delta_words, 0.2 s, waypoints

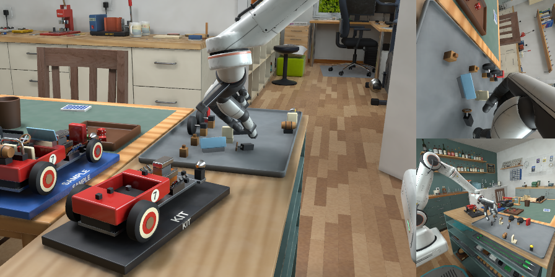R 93 324 1119, 53 78 33, -54 1 84, 22, tips 21 36 177, 21 96 178, 9 62 106, -14 57 93, -30 56 85. Base. Camera 1137, 0 30 95, 100 -1 0

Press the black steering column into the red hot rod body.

R down 17 away 1 tipaway 0 open 1t500500500i500500500m500500500r500500500l500500500 B500500500
